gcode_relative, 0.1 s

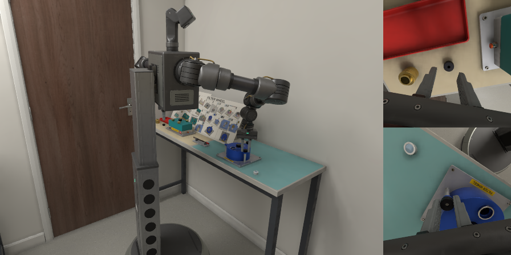R 427 -160 89, 0 0 -100, -87 50 0, 24. L 166 702 66, 0 1 -100, -15 -99 -1, 39. Base. Camera -314 -1297 639, 33 89 -30, 94 -34 1

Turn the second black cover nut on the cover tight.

T1 G91 G1 X0.0 Y0.0 Z0.0 A0.0 B0.0 C0.0 S39.1
